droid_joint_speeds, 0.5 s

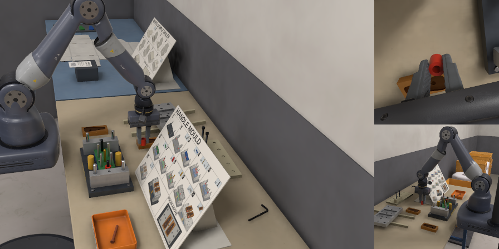R joints 2 45 97 0 38 88, 483 -17 70, 0 0 -100, -100 0 0, 20. Torso joints 595. Base. Camera 159 -1294 899, 32 81 -49, 94 -32 7

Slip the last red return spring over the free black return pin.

[0.01, -0.59, 0.43, 0.00, 0.17, -0.01, 1.00, 0.000, 0.000, 0.000, 0.000]
